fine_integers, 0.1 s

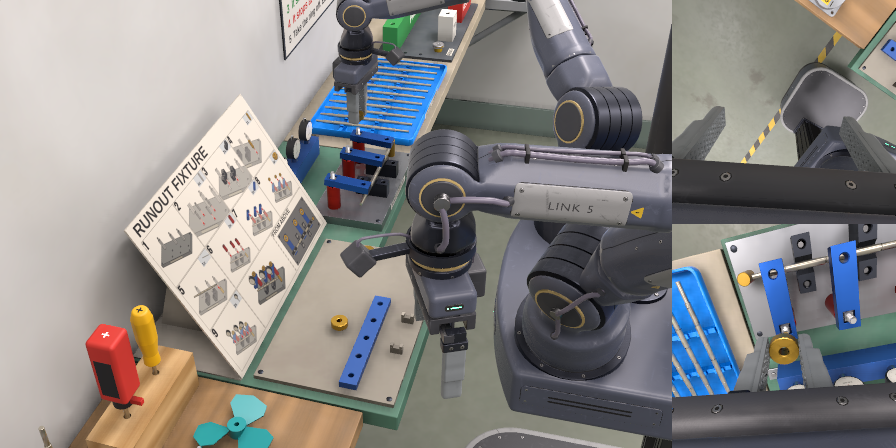R 518 -381 930, 0 0 -100, 15 99 0, 27. L 210 414 1111, 0 0 -100, 42 -91 0, 110. Base. Camera 102 1078 1775, 25 -76 -59, -96 -28 -4
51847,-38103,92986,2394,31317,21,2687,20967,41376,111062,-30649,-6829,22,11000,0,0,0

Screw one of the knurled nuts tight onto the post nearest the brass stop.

51876,-38039,92728,2395,31328,21,133,20958,41411,111044,-30659,-6830,32,11000,9,-8,0
